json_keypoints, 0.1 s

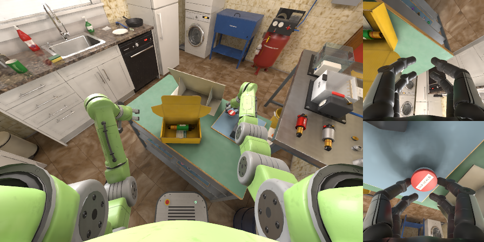R 699 -378 863, 24 -3 -97, 12 99 0, 49, tips 19 -31 147, 18 34 146, -18 20 145, -18 -20 145. L 512 272 1036, 53 -1 -85, 1 100 0, 30, tips 18 23 146, 18 -23 147, -18 -23 146, -18 23 147. Base. Head 0 54. Camera 107 -1 1556, 58 0 -81, 0 -100 0
{"right": {"points": [669.5, -374.6, 979.8, 694.5, -412.0, 863.3, 702.7, -343.7, 863.5], "thumb": [18.6, -30.6, 146.8], "index": [18.4, 34.1, 146.5], "middle": [-18.4, 19.9, 144.6], "ring": [-18.4, -19.8, 144.7]}, "left": {"points": [449.2, 272.4, 1137.7, 512.4, 296.7, 1035.5, 512.0, 247.0, 1035.6], "thumb": [18.0, 22.5, 146.3], "index": [18.4, -23.2, 146.6], "middle": [-18.4, -22.7, 146.3], "ring": [-18.4, 22.6, 146.7]}, "base": [0.0, 0.0, 0.000], "head": [0.001, 0.949]}

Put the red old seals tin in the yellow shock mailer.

{"right": {"points": [669.1, -375.1, 996.8, 694.7, -405.0, 880.2, 701.0, -351.6, 880.4], "thumb": [18.6, -19.6, 144.8], "index": [18.4, 19.1, 143.5], "middle": [-18.4, 15.9, 143.6], "ring": [-18.4, -15.8, 143.7]}, "left": {"points": [449.3, 272.4, 1137.5, 512.6, 296.6, 1035.4, 512.2, 246.9, 1035.5], "thumb": [18.1, 21.9, 146.3], "index": [18.4, -23.4, 146.5], "middle": [-18.4, -22.8, 146.2], "ring": [-18.4, 22.6, 146.8]}, "base": [0.1, -0.1, 0.000]}
